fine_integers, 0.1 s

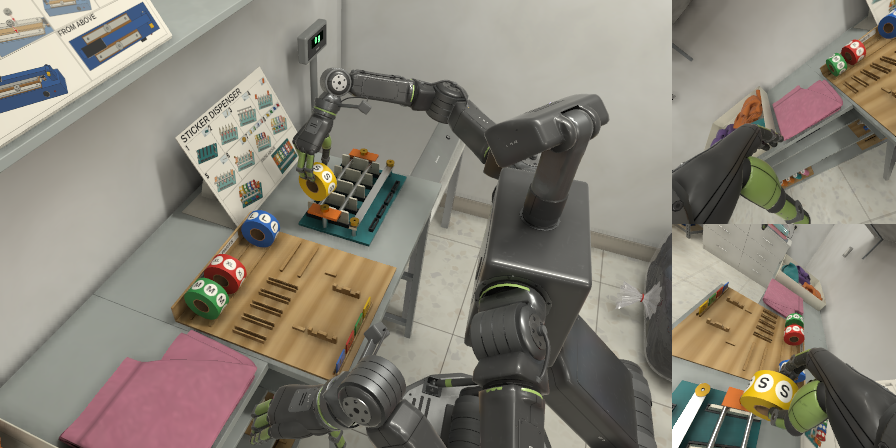R 528 -233 972, -2 -1 -100, 33 94 -1, 40, tips 15 20 124, 23 75 126, 7 75 125, -10 42 56, -22 42 51. L 311 439 1019, -1 0 -100, -100 0 1, 96, tips 15 12 123, 21 -106 124, 4 -106 125, -13 -107 122, -28 -104 102. Base. Camera 147 783 1792, 23 -70 -68, -95 -31 0
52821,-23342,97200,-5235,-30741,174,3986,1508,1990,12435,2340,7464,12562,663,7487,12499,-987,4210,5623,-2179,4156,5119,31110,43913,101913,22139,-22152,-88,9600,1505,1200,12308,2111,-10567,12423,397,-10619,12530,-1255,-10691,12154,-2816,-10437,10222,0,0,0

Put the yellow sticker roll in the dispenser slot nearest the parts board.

51078,-26122,96338,-3091,-31060,-136,2503,1602,3809,12015,2248,6561,12421,628,6524,12250,-1020,4153,5632,-2142,4157,5110,31117,43930,101931,22135,-22147,-84,9600,1503,1196,12309,2112,-10564,12424,397,-10618,12530,-1257,-10691,12154,-2816,-10437,10222,20,-12,2
